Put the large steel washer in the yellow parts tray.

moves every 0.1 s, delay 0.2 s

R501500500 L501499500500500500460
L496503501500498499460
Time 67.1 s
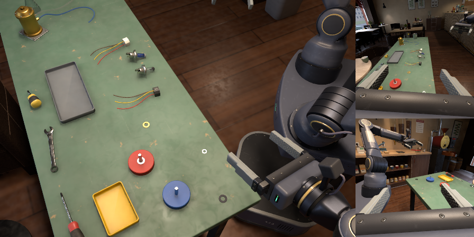C555 R543641458499514401401486499110e611593509 L539630324444521580582518554110e640602314

L487508503499495496460
L477514506499491493500
R501499501 L469520509498488491460
L466525512498486490460
L464528514498485489468
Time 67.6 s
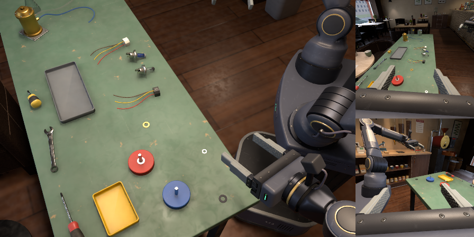C555 R543641458499514401401486499110e611593509 L530636326437527573577511562067e635598316

L466528515497485489500
L468528517497484489500
L471527518497484489500
L473527517497484489500
L475525516497485490500
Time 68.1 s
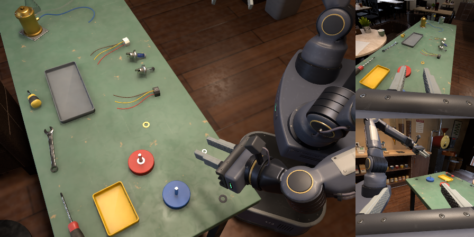C555 R543641458499514401401486499110e611593509 L512651334427544553559500581035e622589322

L477524515497485490500
L479522514497485489500
L480522514496485489500
L481521513496485489500
L481521512497484489500
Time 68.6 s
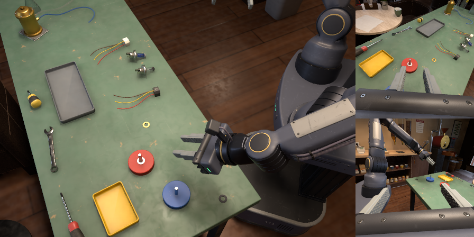C555 R543641458499514401401486499110e611593509 L500663341426560531536496593035e605582333

L481521510497484490500
L481521510497485489500e459494544
L482521510497486489500e456497557
L482520509497486489500e457503566
L484519507497486490500
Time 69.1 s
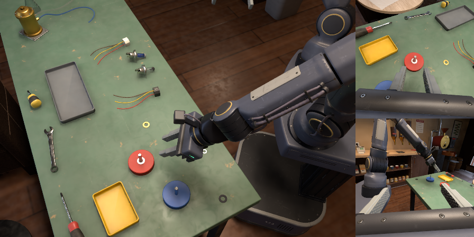C555 R543641458499514401401486499110e611593509 L489675347435575509509496600035e585578353

L485518506498487490500
L488515504498490492500
L491512502499493494500
L496507501499495497500
hold
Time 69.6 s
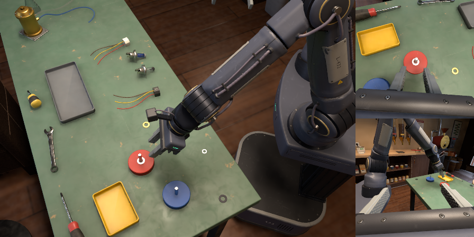C555 R543641458499514401401486499110e611593509 L482684350448585494488500599035e568585381

L501499500500500500500
hold
hold
L498503500
L494509499
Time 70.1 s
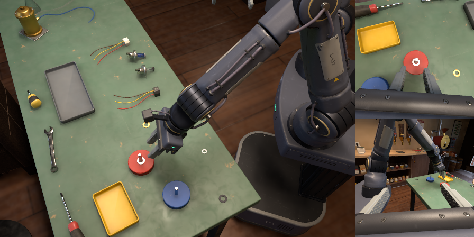C555 R543641458499514401401486499110e611593509 L481684350449586493486500599035e566586383

L489516499
L487521499
L486523500501501500500
L487523499
L490520499
